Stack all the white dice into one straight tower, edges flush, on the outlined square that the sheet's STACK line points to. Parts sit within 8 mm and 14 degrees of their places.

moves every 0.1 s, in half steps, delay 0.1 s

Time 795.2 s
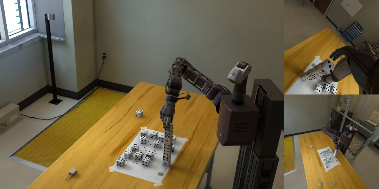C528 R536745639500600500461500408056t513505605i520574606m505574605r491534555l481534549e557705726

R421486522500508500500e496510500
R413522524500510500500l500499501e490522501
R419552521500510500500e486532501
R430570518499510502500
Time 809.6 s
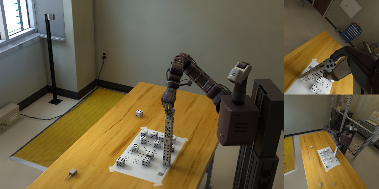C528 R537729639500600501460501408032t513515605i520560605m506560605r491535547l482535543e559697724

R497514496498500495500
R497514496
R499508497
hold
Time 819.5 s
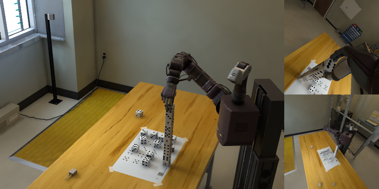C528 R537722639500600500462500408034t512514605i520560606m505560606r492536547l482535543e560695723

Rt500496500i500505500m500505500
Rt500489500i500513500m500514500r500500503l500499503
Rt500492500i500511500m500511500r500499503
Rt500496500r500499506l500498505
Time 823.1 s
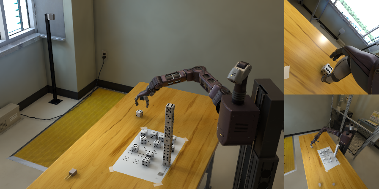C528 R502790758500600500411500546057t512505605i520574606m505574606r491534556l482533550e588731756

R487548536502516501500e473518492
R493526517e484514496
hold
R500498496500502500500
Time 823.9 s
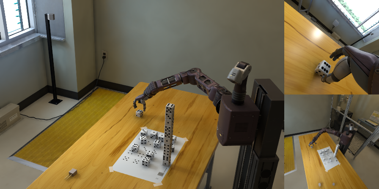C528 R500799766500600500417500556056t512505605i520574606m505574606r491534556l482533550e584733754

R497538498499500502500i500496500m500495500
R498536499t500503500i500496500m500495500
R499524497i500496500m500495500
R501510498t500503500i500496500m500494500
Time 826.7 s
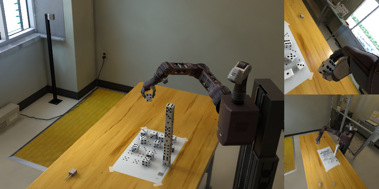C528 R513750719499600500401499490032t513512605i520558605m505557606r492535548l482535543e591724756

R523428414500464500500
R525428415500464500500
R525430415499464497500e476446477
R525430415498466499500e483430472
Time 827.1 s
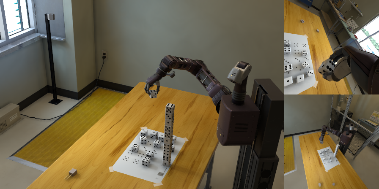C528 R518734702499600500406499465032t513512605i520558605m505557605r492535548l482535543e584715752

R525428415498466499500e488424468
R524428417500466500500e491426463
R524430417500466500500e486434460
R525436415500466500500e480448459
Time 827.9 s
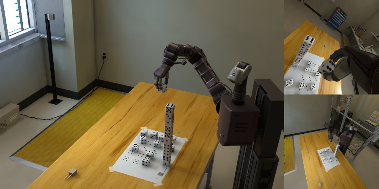C528 R529708664500600500437500422032t513512605i520558605m505557605r492535548l482535543e575689733

R532492394498464499500e466474446
R531500400498468499500e466480446
R523514426498476499500
R516524452500484500500
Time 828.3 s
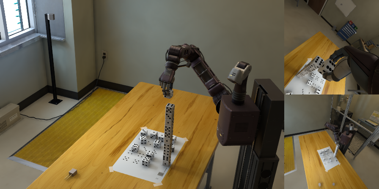C528 R535707643500600500459500409032t513512605i520558605m505557605r492535548l482535543e568685721

R508518477
R502506492
R501502498497500501500
R501500498
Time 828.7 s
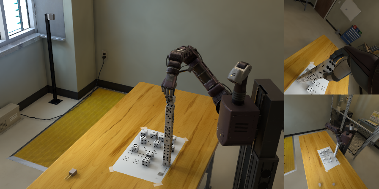C528 R537710639500600500463500407032t513512605i520558605m505557605r492535548l482535543e566685720

R501500498500500500500
hold
R502506497501500503500
R502512497502500505500
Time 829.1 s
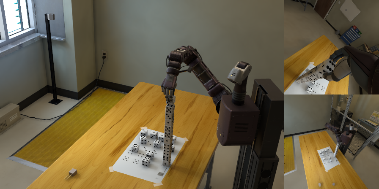C528 R536710639500600499463499407032t513512605i520558605m505557605r492535548l482535543e566685720

R501512498
R501508498
hold
hold
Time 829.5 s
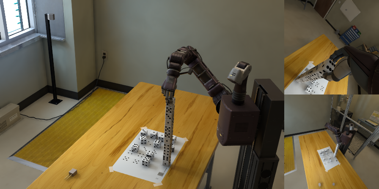C528 R536713639498600500463499407032t513512605i520558605m505557605r492535548l482535543e566686721

hold
Rt500509499i499496499m500495498
R501500498t499500500i500499500m500499500
Rt500498500i500502500m500502500
Rt500496500i500505500m500504500
Rt500491500i500514500m500515500r500500502l500500501
Rl500498504
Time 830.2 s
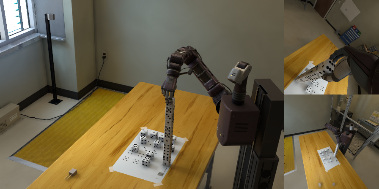C528 R536713639498600500463499407040t513508605i520561605m505560606r492535548l482535543e566686721

Rt500499500r500499505l500499503
Rt500503500r500499503l501498504
Rt500504500m500500499l501499503
Rr500500502
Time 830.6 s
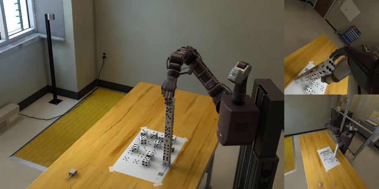C528 R536713639498600500463499407054t513505605i520572606m505572606r492534552l482533547e566686721

R502486497
R502460497r500500502l500500501
R488448498495500502500r500500502l500500501e506488490
R461448501483502506500
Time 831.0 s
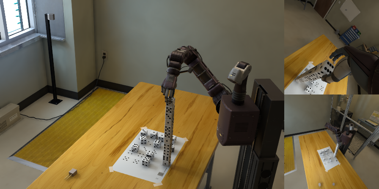C528 R536707638498600499463499407053t513506605i520572606m505572605r492534554l482533549e567684719

R437472501474506510500
R425512504469506510500
R433552501475504509500
R454584500483504506500e485548531
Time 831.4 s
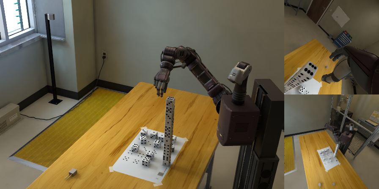C528 R522705639491598480461479410053t513506605i520572606m505572605r492534555l482533550e563692724

R474602497e491544529
R488608498e488542521
R489610499e487540518
R489608499e486538513
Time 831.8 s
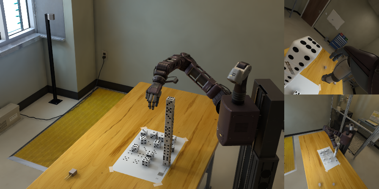C528 R516727639489596476461473412053t513506605i520572606m505572605r492534555l482533550e560701728

R492610498e485540510
R492608498e485538506
R489610499e482538499
R489610499e480540495
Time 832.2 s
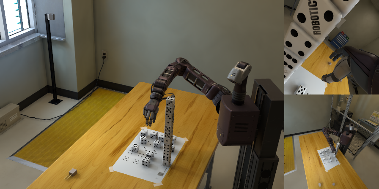C528 R514751639489596475461473412053t513506605i520572606m505572605r492534555l482533550e556710729

R490608497e479540493
R492608498e477542487
R491610500e477548487
R489606499e477558485
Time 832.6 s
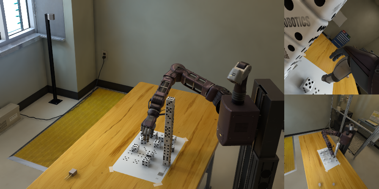C528 R511776639489596475461473412053t513506605i520572606m505572605r492534555l482533550e551720726

R492596498e483562490
R494578499
R498548499
R501520498
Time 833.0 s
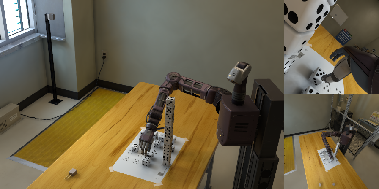C528 R509795639489596476461473412053t513506605i520572606m505572605r492534555l482533550e548731724

hold
hold
R500522500497500501500
R502544501t500505500i499498500m500497500
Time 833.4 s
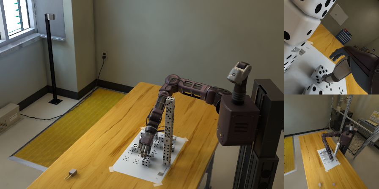C528 R509797638489596475461473412053t513506605i520572606m505572605r492534555l482533550e548733724

R502544501t500499500i499500500m500500501
R500532500t500505500i500497500m500497500
R501522498t500499500i501500500m500501500
R501514498
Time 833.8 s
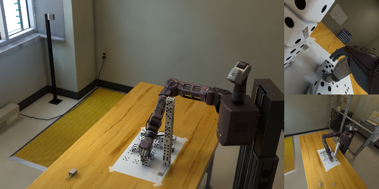C528 R509805639489596474461472412048t513509605i520570606m505570605r492534555l482533550e548740724

R501508498i500501500m500501500
hold
hold
hold
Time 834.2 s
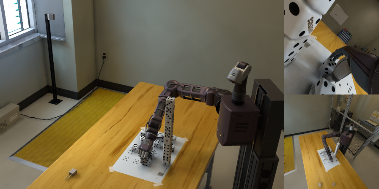C528 R509807639489596474461472412050t513508605i520571606m505571605r492534555l482533550e548741724

Rt500504500i500495500m500495500
hold
Rt500504500m500495500
Rt500504500i500495500m500495500
Rt500504500i500495500m500495500
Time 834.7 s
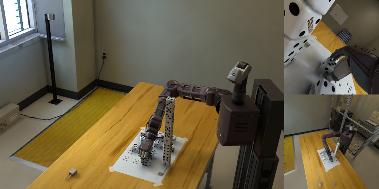C528 R509807639489596474461472412040t513512605i520565606m505565605r492534555l482533550e548741724

Rt500504500i500494500m500495500
Rt500499500i500494500m501500500
Rt500504499i500498499m500499499
Rt501511498i499497499m500496499r500500498l500500499
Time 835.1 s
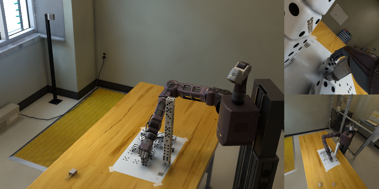C528 R509807639489596474461472412037t513512605i520561606m506562605r492534555l482533550e548741724

Rt501518496i499495498m499493498l501500498
Rt501516497i499493498r500500497
Ri499491498m500492498l501500498
Ri499491499r500500498l500500498
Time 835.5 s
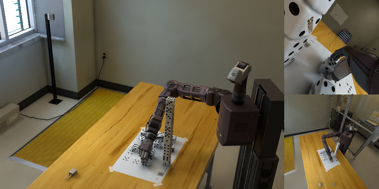C528 R509807639489596474461472412034t513515604i520562605m505562605r492534552l483533548e548741724

Rt501515497r500500498l500500498
Rr500500498l500500498
R503486499
R503460499r500500498l500501498
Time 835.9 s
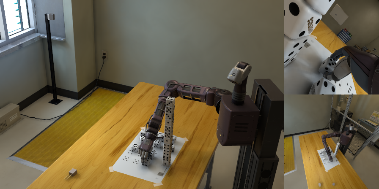C528 R509806639489596474461472412034t513515604i520561605m505561605r492534550l482533545e548740724

R503432499
R504408500
R507394504r500501499l500501499e516422516
R509390512e526434524
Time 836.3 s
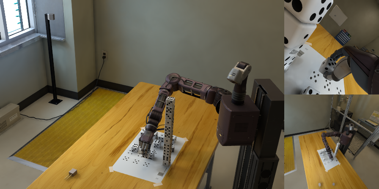C528 R509788640488596474461472413034t513515604i520561605m506561605r492534549l482534544e550726726

R512392516e529448526
R514392517e533458530
R515394518r499501499e533466528
R514394517e532470525
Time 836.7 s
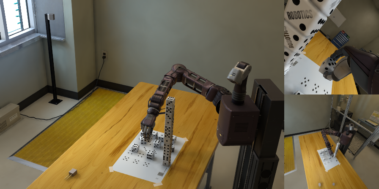C528 R512764644488596474461472413034t513515604i520561605m506561605r492535548l482535543e557716732

R513394519501498498500e527472517
R513394519e526472515
R511394518e524472511
R511392518e521472507
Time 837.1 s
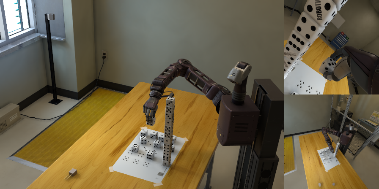C528 R514741648489596474461472412034t513515604i520561605m506561605r491535547l482535543e563709736

R513394519500498500500e519472504
R513394519e517468498
R514392517e516464493
R516394512e513462489
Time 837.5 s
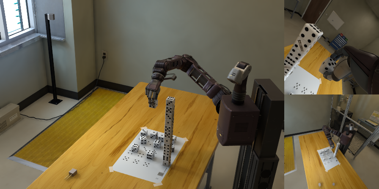C528 R517718653489596474462472412034t513515604i520561605m505561605r491535547l482535543e567702736

R528402500e512462486
R545412482e514458483
R562436459502498501500e515458481
R574468438e517462482
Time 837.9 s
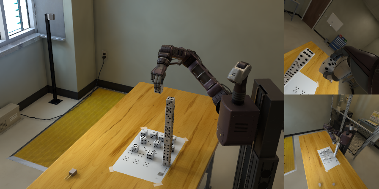C528 R526699650489596475463472411034t513515604i520561605m506561605r491535547l482535543e570693732

R567498437
R549518454
R528522474
hold
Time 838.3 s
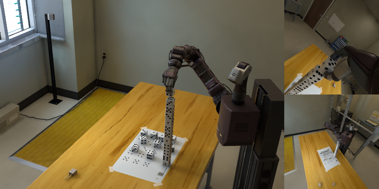C528 R537701640489596475463473411034t513515604i520561605m506561605r491535547l482535543e572689730

hold
hold
hold
hold
R499508497501500498500
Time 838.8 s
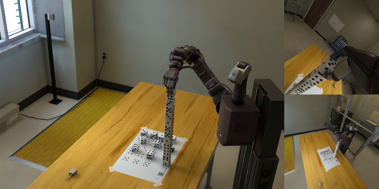C528 R537701640489596475463472411034t513515604i520561605m506561605r491535547l482535543e572689730

R499516497502500497500
R499514497
R499506497
R501502498
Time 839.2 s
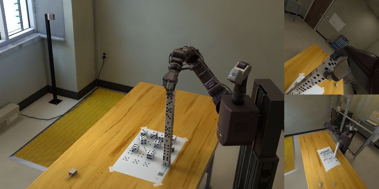C528 R536704640491596475462474411034t513515604i520561605m506561605r491535547l482535543e571690730

hold
R502500497
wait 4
R502502497
hold
hold
Rt500512498i500494499m500494498
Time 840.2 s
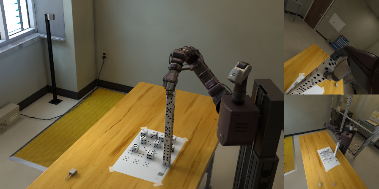C528 R537704639491596475462474411035t512514604i520561606m506562605r491535547l482535543e571690730

Rt500504500i500498500m500498500
Rt500499500i500501500m500501500
Rt500497500i500503500m500503500
Rt500495500i500505500m500505500
Rt500489500i500512500m500512500r500500503l500500501
Rt500493500i500510500m500509500r500499503l500499504
Rr500499506
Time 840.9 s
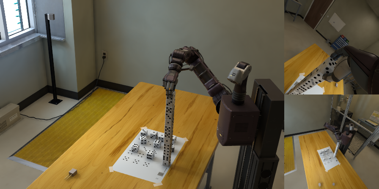C528 R537705639491597475462474411052t512506605i520571606m506571605r491535549l482535544e571690730

Rl500499502
Rr500500504l500500501
R501494498l500500501
R501474498
